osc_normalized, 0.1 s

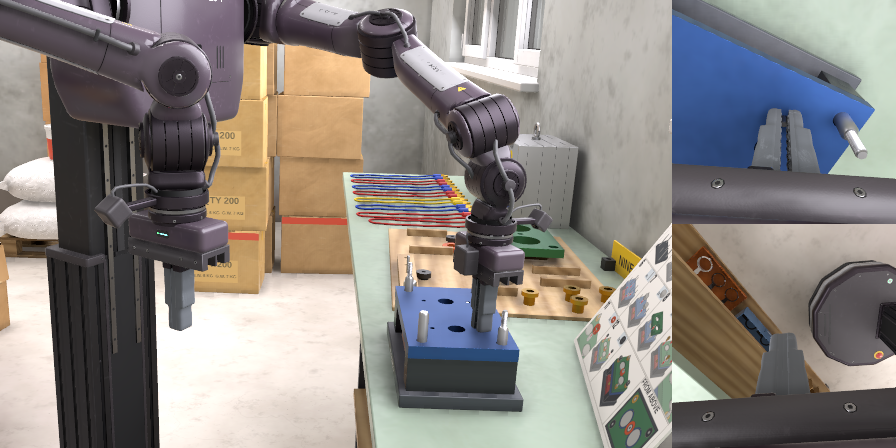R 369 -301 166, 0 0 -100, -100 0 0, 0. L 611 56 101, 0 0 -100, 78 -63 0, 5. Base. Camera 919 -878 491, -50 83 -26, 85 52 3

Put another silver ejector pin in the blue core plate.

[0.000, 0.000, 0.000, 0.000, 0.000, 0.000, 0.99, -0.002, -0.004, 0.000, 0.000, 0.000, 0.000, 0.68, 0.000, 0.000, 0.000]
